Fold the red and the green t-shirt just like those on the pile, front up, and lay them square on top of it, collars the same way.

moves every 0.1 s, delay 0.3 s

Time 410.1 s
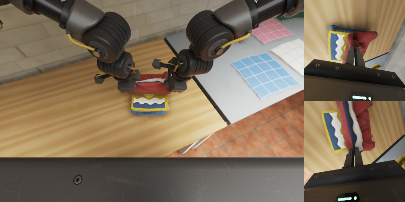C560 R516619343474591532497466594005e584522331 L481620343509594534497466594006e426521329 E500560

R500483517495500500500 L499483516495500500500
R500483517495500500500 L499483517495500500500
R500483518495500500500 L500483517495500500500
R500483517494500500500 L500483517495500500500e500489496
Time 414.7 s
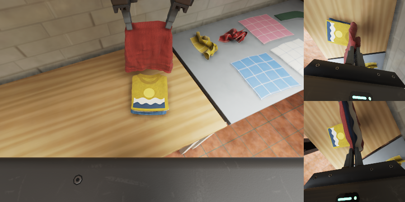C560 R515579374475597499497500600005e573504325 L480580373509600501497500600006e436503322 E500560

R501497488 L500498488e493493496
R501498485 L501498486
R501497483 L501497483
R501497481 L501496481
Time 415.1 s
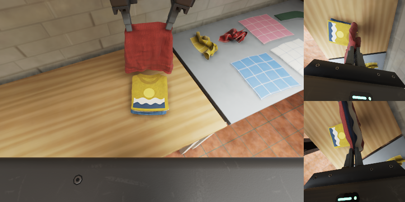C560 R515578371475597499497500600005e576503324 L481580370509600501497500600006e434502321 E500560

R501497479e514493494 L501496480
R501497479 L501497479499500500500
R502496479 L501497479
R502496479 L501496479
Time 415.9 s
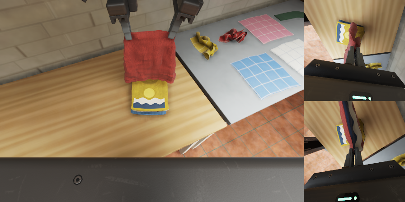C560 R516576355475597499497500600005e586500321 L482577355509600500497500600006e425498318 E500560

R501497482 L501497482
R501497484 L501498484
R501498487 L501498486
R501499489 L500498489
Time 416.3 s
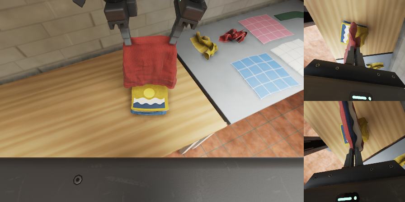C560 R517575348475597499497500600005e590499319 L482576347509600500497500600006e422497317 E500560

R501499492 L500498492
R500499494 L501499495
R500499496 L501499497
L500500498
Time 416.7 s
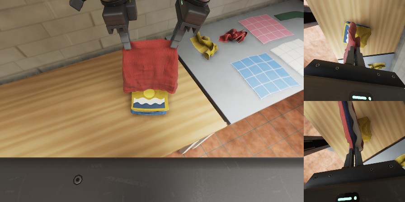C560 R517574343475597499497500600005e592498318 L483575342509600500497500600006e420496316 E500560

hold
hold
hold
hold
B500500497
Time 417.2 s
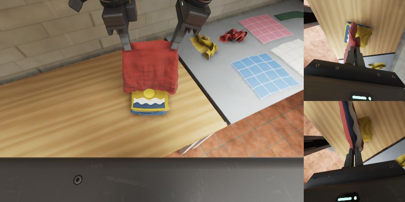C560 R517574342475597499497500600005e592498318 L483575341509600500497500600006e420496316 E500560

B500500489
B500500479
B500500469
L503499500 B500500461
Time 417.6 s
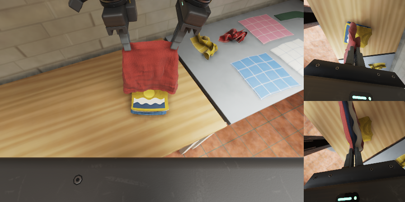C560 R517574342475597499497500600005e593498317 L483575341509600500497500600006e421496317 E500560

R502500500 B500500454
R502499500 B500500446
B500500439
R501499499 B500500432
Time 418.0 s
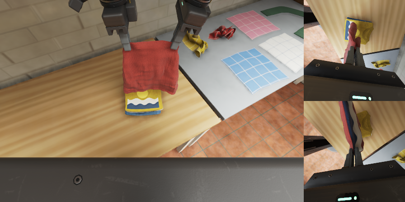C560 R517574342475597499497500600005e594498316 L483575341509600500497500600006e422496318 E500560

R501500499 L501500499 B500500426
B500500422
B500500419
R501500499500501500500 B500500417
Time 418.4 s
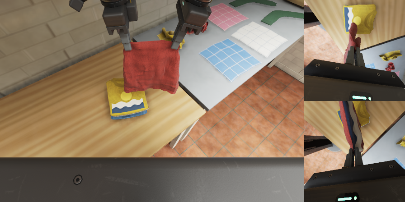C560 R518574342475597499497500600005e596498315 L483575341509600500497500600006e423496318 E500560

B500500414
R500499499 B500500413
B500500413
B500500414
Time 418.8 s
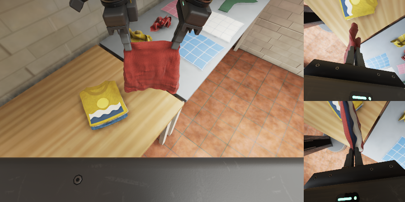C560 R518574342475597499497500600005e596498315 L483575341509600500497500600006e424496319 E500560

B500500417
B500500422
B500500426
B500500430
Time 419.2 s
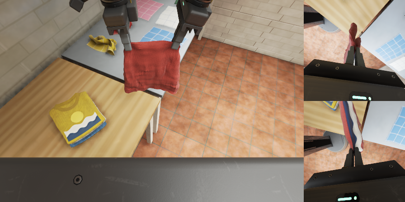C560 R518574342475597499497500600005e596498315 L483575341509600500497500600006e423496318 E500560

B500500435
B500500442
R499500500 B500500449
B500500458
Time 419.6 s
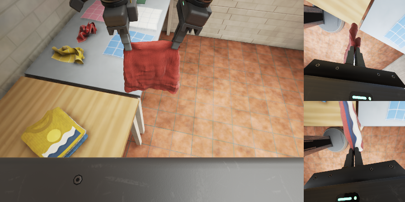C560 R518574342475597499497500600005e595498316 L483575341509600500497500600006e423496318 E500560

B500500466
L498500500 B500500475
B500500484
R498500500 L498500500 B500500493
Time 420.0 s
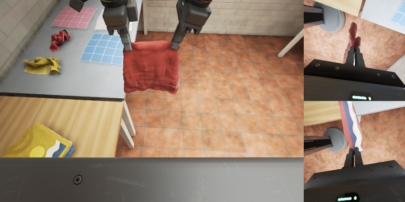C560 R517574342474597499497500600005e593498317 L483575341509600500497500600006e421496317 E500560

B496500499
B487500500
B476500500
R501498495501500500500 B466500500
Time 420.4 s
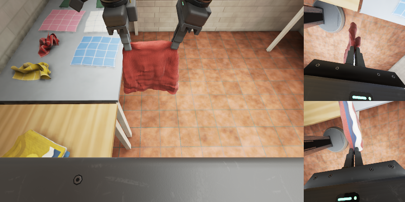C560 R517574342474597499497500600005e592498317 L483575341509600500497500600006e420496316 E500560

R501497494 B457500500
B449500500
B442500500
B436500501
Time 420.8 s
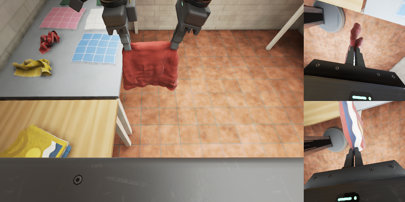C560 R517574342475597499497500600005e593498314 L483576341509600499497501600006e420496313 E500560

B432500501
B430500500
B428500500
B429500500
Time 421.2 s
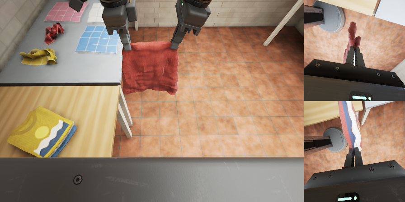C560 R517574342475597499497500600005e593498314 L483575341509600500497501600006e420496312 E500560

B431500500
R500500501 B435500500
B440500500
B447500500
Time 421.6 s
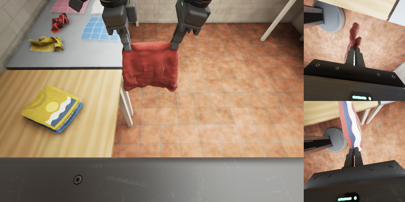C560 R517574342475597500497500600005e592498315 L483575342509600500497500600006e420496313 E500560

B454500500
B463500500
B473500500
B483500500
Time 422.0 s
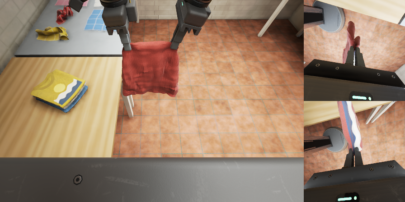C560 R517574342475597500497500600005e593498316 L483575342509600500497500600006e420496315 E500560

hold
B499500504
B501500511
B500500519
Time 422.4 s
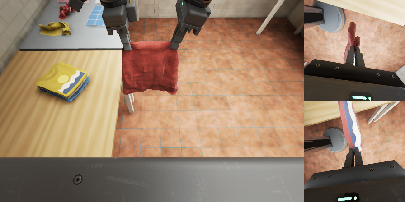C560 R517574342475597500497500600005e593498318 L483575342509600500497500600006e420496317 E500560

R499499499500500500500 B500500527
R498499498 L498499497 B500500534
B500500541
B500500547
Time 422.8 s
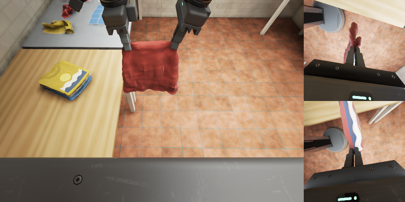C560 R517574342474597499497500600005e591498318 L483575341509600500497501600006e419496315 E500560

R499500501 L499500501 B500500553
B500500560
B500500564
R499499498500499500500 B500500569
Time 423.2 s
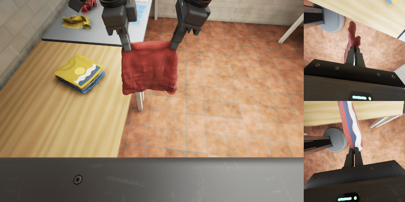C560 R517574342474597499497500600005e590498320 L483575341509600500497500600006e418496314 E500560

R499499499 B500500574
B500500578
L499500500500499500500 B500500581
B500500583
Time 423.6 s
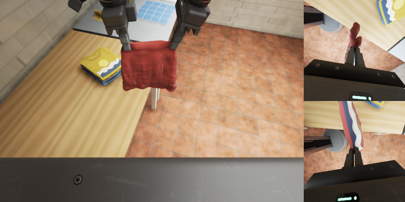C560 R517574342474597499497500600005e590498320 L482575341509600500497500600006e417496314 E500560

L499499499 B500500587
B500500587
B500500589
B500500588
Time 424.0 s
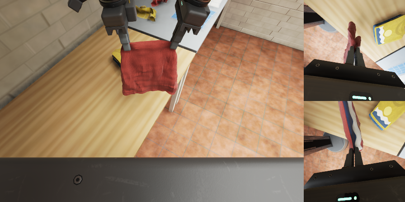C560 R517574342474597499496500600005e589498320 L482575341509600500497500600006e417496313 E500560

B500500588
B500500586
B500500583
B500500582
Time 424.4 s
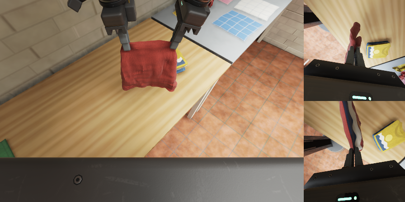C560 R517574342474597499496500600005e589498321 L482575341509600500497500600006e417496313 E500560

B500500579
B500500576
B500500570
B500500566
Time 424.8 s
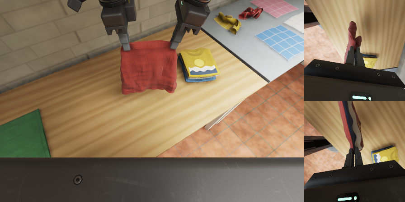C560 R517574342474597499496500600005e589498320 L482575341509600500497500600006e417496313 E500560

L501500499 B500500559
B500500553
B500500548
B500500541
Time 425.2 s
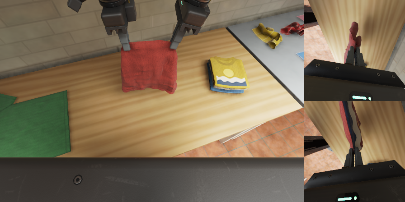C560 R517574342474597499496500600005e591498320 L482575341509600500497500600006e418496314 E500560

R501500500 L501499500 B500500534
B500500527
R502500499 B500500520
B500500512
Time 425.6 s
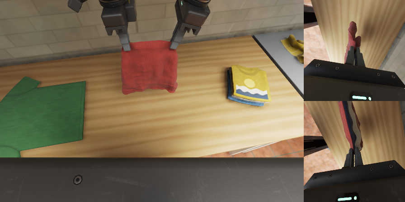C560 R517574342474597499496500600005e591498319 L482575341509600500497500600006e419496315 E500560

L502500500
R501500500
L501500500
hold
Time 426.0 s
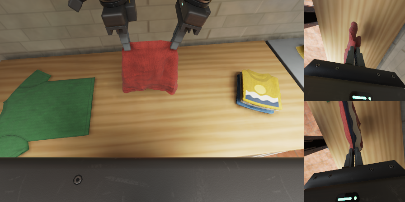C560 R517574342474597499496500600005e593498318 L483575341509600500497500600006e420496316 E500560

hold
hold
hold
hold
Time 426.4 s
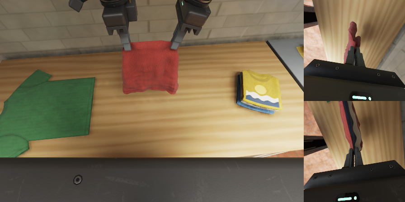C560 R517574342474597499496500600005e593498318 L483575341509600500497500600006e420496316 E500560

hold
hold
hold
hold
